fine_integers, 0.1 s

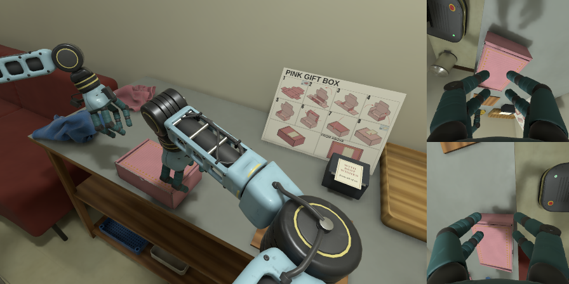R 487 -18 165, 26 -2 -97, -96 7 -26, 52, tips 19 -34 131, 19 34 131, -19 34 131, -19 -34 131. L 511 246 186, 15 -40 -91, 93 37 0, 26, tips 18 21 131, 19 -21 131, -19 -21 131, -19 21 131. Base. Camera 151 -272 614, 68 38 -63, 52 -85 5
48658,-1835,16486,-20150,21556,-2820,5192,1873,-3442,13146,1857,3370,13098,-1857,3413,13129,-1857,-3391,13089,51070,24555,18627,15522,22821,-3502,2649,1844,2142,13056,1857,-2126,13124,-1857,-2102,13133,-1857,2090,13090,0,0,0

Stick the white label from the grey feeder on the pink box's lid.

49449,-3025,16508,-20069,21389,-2953,4819,1872,-2939,13148,1857,2930,13096,-1857,2908,13133,-1857,-2960,13091,51071,24471,18644,15522,22820,-3501,2644,1843,2209,13052,1857,-2129,13120,-1857,-2105,13129,-1857,2074,13145,-6,25,3
